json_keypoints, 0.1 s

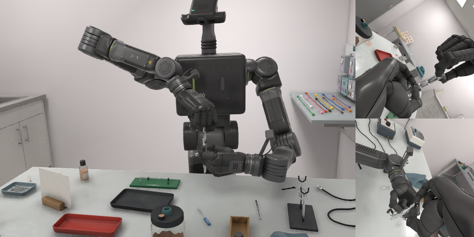R 442 -39 221, 4 7 -100, 64 76 8, 1, tips 19 34 106, 19 55 108, 7 45 64, -10 42 57, -21 42 51. L 433 -49 173, -67 -72 18, -73 68 0, 0, tips 17 -35 106, 19 -55 108, 7 -45 63, -10 -43 56, -22 -42 51. Base. Camera 1378 -68 502, -97 -5 -24, -4 100 -4
{"right": {"points": [437.6, -47.6, 340.7, 435.1, -47.3, 220.3, 448.9, -31.1, 221.9], "thumb": [18.8, 33.6, 106.5], "index": [18.9, 54.8, 108.4], "middle": [6.7, 45.1, 63.8], "ring": [-9.8, 42.5, 56.8], "little": [-21.5, 41.6, 51.5]}, "left": {"points": [513.1, 37.8, 151.1, 425.5, -41.9, 172.5, 440.2, -55.5, 172.5], "thumb": [17.4, -35.0, 106.0], "index": [18.9, -54.6, 107.9], "middle": [6.6, -45.3, 62.9], "ring": [-10.0, -42.7, 55.9], "little": [-22.0, -41.6, 50.5]}, "base": [0.0, 0.0, 0.000]}

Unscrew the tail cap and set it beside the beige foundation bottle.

{"right": {"points": [438.8, -48.3, 340.4, 438.4, -48.5, 220.0, 446.3, -30.2, 221.6], "thumb": [18.8, 38.6, 103.4], "index": [20.2, 46.9, 103.4], "middle": [6.7, 45.2, 62.7], "ring": [-9.9, 43.3, 55.6], "little": [-21.0, 41.6, 51.2]}, "left": {"points": [513.5, 37.9, 151.2, 425.9, -41.9, 172.6, 440.5, -55.5, 172.6], "thumb": [19.9, -54.9, 94.1], "index": [24.0, -33.7, 88.7], "middle": [6.6, -45.4, 63.0], "ring": [-10.5, -42.2, 56.5], "little": [-21.5, -41.6, 50.9]}}
